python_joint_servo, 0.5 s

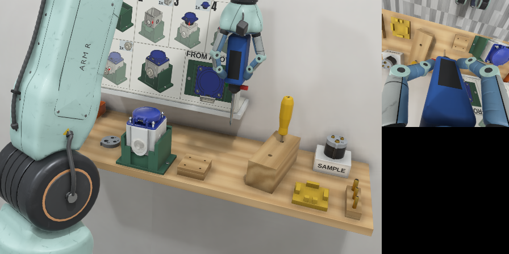R joints 25 6 87 4 78 -98, 407 -181 280, -2 -1 -100, 30 96 -1, 41, tips 0 -27 146, 26 15 147, -25 14 146. Torso joints 205. Base. Camera -474 -350 591, 85 26 -46, 32 -95 6
arm.servo_j([0.434, 0.109, 1.515, 0.062, 1.370, -1.712])
arm.gripper.move(0.041)
arm.move_thumb(0.000, -0.027, 0.146)
arm.move_index(0.026, 0.015, 0.147)
arm.move_middle(-0.025, 0.014, 0.146)
torso.move(0.205)
base.move(0.000, 0.000, 0.000)

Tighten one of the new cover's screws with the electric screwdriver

arm.servo_j([0.176, -0.050, 1.660, 0.020, 1.396, -1.475])
arm.gripper.move(0.027)
arm.move_thumb(0.000, -0.001, 0.133)
arm.move_index(-0.007, -0.005, 0.126)
arm.move_middle(0.008, -0.002, 0.126)
